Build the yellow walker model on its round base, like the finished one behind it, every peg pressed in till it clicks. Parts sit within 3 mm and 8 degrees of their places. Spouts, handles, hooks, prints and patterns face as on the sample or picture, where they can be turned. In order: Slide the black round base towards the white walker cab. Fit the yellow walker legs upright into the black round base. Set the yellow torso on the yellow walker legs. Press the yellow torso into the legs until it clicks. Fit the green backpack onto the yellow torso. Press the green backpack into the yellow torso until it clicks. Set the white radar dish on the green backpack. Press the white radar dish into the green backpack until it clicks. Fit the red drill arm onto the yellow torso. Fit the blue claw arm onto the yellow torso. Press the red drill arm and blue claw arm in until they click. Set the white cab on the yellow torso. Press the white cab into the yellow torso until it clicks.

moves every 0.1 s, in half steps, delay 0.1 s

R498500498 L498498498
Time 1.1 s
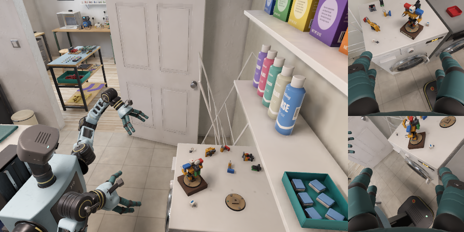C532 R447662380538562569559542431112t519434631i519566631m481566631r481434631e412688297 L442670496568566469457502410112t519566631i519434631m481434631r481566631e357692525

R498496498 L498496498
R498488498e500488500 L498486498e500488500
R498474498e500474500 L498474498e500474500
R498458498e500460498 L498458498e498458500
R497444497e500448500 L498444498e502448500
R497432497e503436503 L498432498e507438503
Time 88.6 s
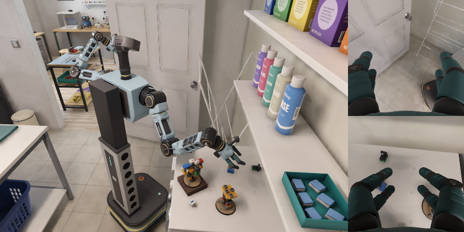C532 R572691450570571504505500400045t519469631i519530631m481530631r481470631e489700487 L393625680565567537547502412112t519566631i519434631m481434631r481566631e319647629

B550500499
B543500500
B534499500
B524500500
B513500500
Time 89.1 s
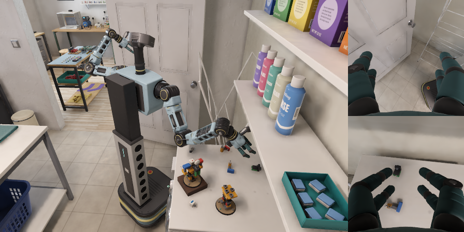C532 R589691468570571503505500400045t519469631i519530631m481530631r481470631e506700504 L411625699565567536547502412112t519566631i519434631m481434631r481566631e336647647

hold
hold
hold
hold
hold
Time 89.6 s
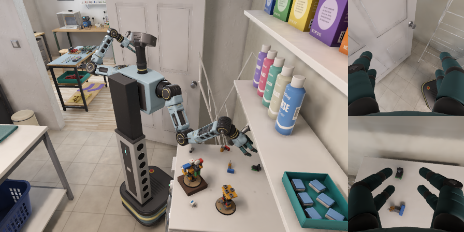C532 R591691469571571504505500400045t519469631i519530631m481530631r481470631e508700507 L412625700565566537547502412112t519566631i519434631m481434631r481566631e338647650

hold
hold
hold
hold
R500508500e500508500 L500508500e500508500
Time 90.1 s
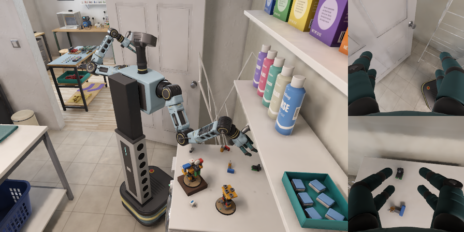C532 R591691469571571504505500400045t519469631i519530631m481530631r481470631e508700507 L412625700565566536547502412112t519566631i519434631m481434631r481566631e338647650

R500524500e500524500 L500526500e500524500
R500544500e498542502 L500544500e499542496
R500560500e497554503 L500560500e498554492
R500566500e497560503 L500564500e496558493
R500562500e498560500 L500560500e500560498
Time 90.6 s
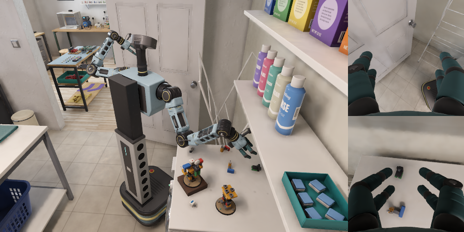C532 R591696469571571504505500400045t519469631i519530631m481530631r481470631e508705507 L412630700565567536547502412112t519566631i519434631m481434631r481566631e338652649

R500546500e503554497 L500546500e504554509
L500528500
hold
hold
R498502500 L498502500
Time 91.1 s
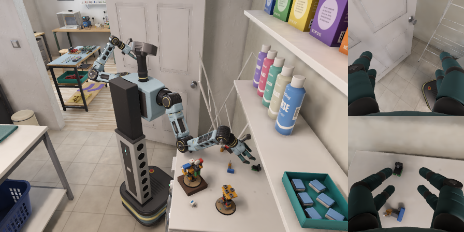C532 R591705469571571504505500400045t519469631i519530631m481530631r481470631e509714507 L413639700565566536547502412112t519566631i519434631m481434631r481566631e338661650

hold
hold
hold
R509506502501502506500
R522514505501506512500
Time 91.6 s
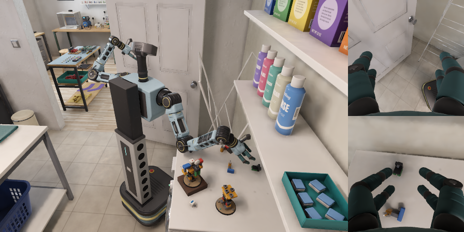C532 R591705469571571504505500400045t519469631i519530631m481530631r481470631e508714507 L412639700565566536547502412112t519566631i519434631m481434631r481566631e338661650

R545528510504512526500
R567542513505518540500
R589552521506524554500
R600560526505530565500
R597556529505534565500
